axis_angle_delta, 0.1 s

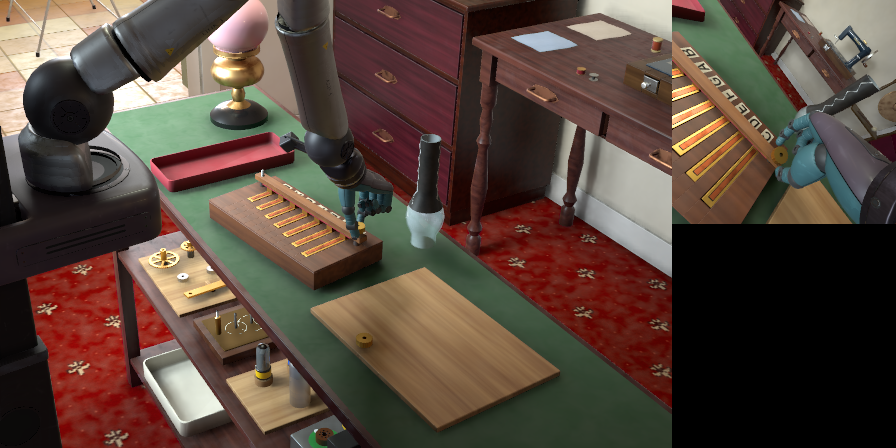R 546 5 84, 0 0 -100, 93 36 0, 16, tips 6 25 125, 24 67 125, 6 44 73, -10 41 65, -21 40 59. Base. Camera -311 -1161 940, 49 71 -51, 83 -56 2

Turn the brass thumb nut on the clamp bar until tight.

position: 0.0 0.0 0.0; gripper: 0.4; thumb: -0.8 0.9 -0.1; index: 0.7 -0.8 -0.1; middle: 0.0 0.0 0.0; ring: 0.0 0.0 -0.1; little: 0.0 0.0 0.0
base: 0.0 0.0 0.0
